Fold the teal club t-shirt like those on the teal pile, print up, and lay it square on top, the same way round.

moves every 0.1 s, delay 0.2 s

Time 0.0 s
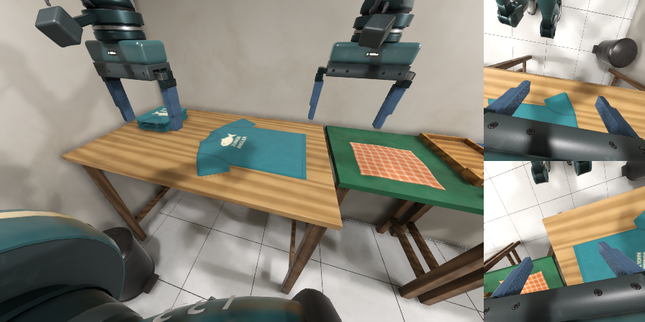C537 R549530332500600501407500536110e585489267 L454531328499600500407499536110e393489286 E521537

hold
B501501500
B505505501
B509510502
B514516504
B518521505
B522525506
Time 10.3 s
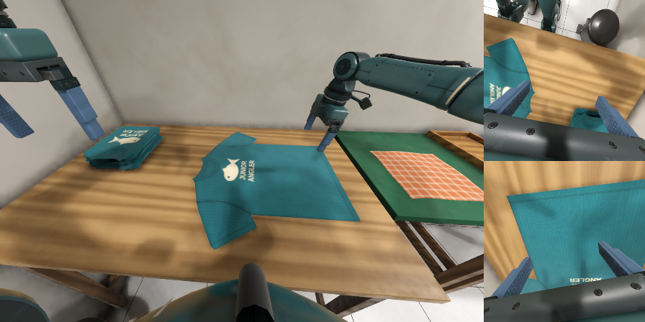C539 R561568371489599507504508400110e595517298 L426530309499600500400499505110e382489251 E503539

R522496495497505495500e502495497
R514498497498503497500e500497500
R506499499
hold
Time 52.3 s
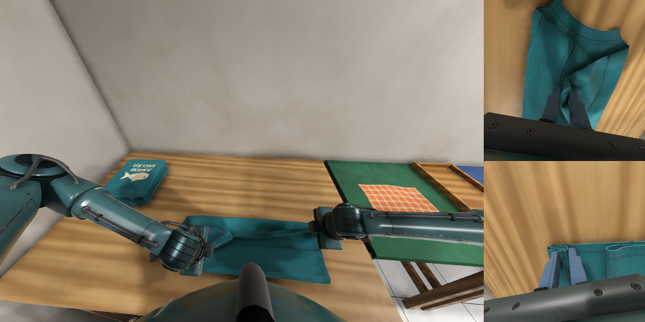C539 R560633324502593536493536407016e620548276 L468632308502593536506464593016e401550305 E503539

R499499487488500501500 L499500487488500501500
R499499485488500501500 L499499485489500501500
R499499484489500501500 L499498483490500501500
R500499486491500501500 L499498485491500501500
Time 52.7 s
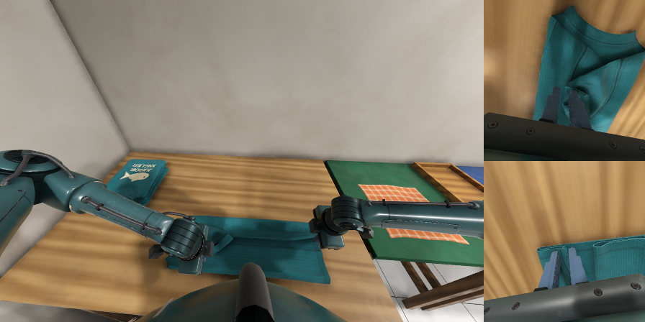C539 R560633319501598520493520402016e619546278 L468632303501598520507480598016e400548305 E503539

R500498490492500500503 L499496489492500500500
R502493494494500500500 L498492494494500500500
R504487496e503489497 L496487497496500500503
R506483497498500500500e506489493 L495483498
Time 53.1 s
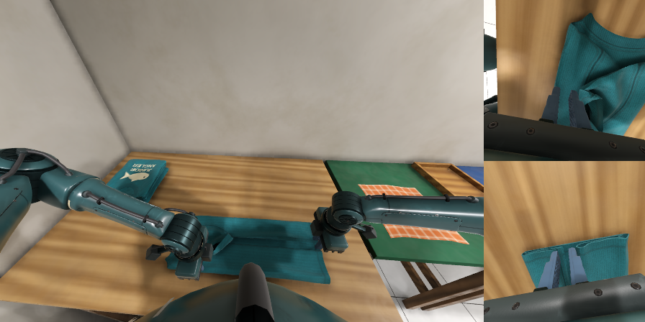C539 R559632314500600506493506400019e619545278 L468631297500600507507493600016e399547305 E503539

R507481498498500500500e507490491 L494481498498500500500
R507481499498500500500 L494481500
R507481499 L495482501498500500500
R506482499499500500500 L495483500
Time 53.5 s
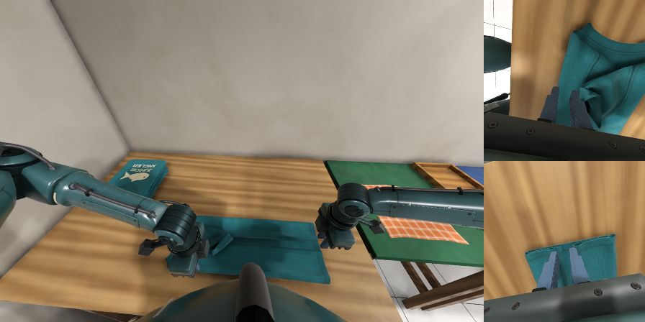C539 R562626312500600502493502400019e621542275 L466624296500600502507498600019e396543303 E503539

R506485499499500500500 L496485500
R503491499499500500500 L497491500
R501497500 L499497500
hold
